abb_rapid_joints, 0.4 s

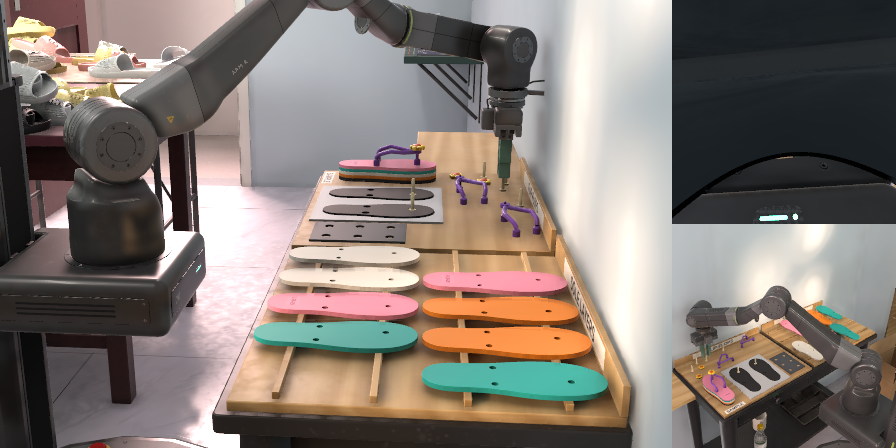R joints -34 65 38 0 78 34, 685 345 53, 0 0 -100, 0 -100 0, 17. Torso joints 333. Base. Camera 531 -1320 459, -9 95 -30, 100 9 -1
MoveAbsJ [-34.1,64.7,37.5,0.1,77.8,34.3], vmax, fine, tool0;
g_MoveTo 17.1;
Set_torso [333.2];
Set_base [0.0,0.0,0.0];

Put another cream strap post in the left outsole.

MoveAbsJ [-34.1,65.3,37.9,0.1,76.7,34.3], vmax, fine, tool0;
Set_base [0.1,-0.1,0.0];
